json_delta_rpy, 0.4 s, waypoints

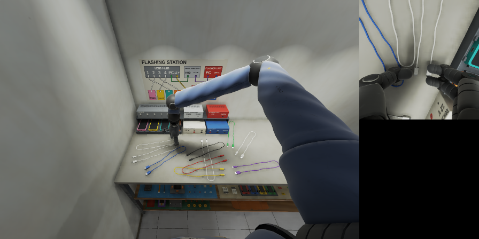R 739 -68 44, 10 1 -100, 99 11 10, 30, tips 0 -26 159, 15 26 160, -15 26 160. Base. Camera 142 -17 757, 75 -11 -65, -15 -99 0

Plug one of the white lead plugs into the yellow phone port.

{"arm": {"position": {"x": -0.8, "y": -7.3, "z": -8.6}, "grip": 0.14, "thumb": {"thumb_x": 0.0, "thumb_y": 2.8, "thumb_z": -0.3}, "index": {"index_x": 0.0, "index_y": -5.7, "index_z": 0.0}, "middle": {"middle_x": 0.0, "middle_y": -5.7, "middle_z": 0.0}}, "base": {"forward": 0.2, "left": 0.1, "turn_left": 0.0}}
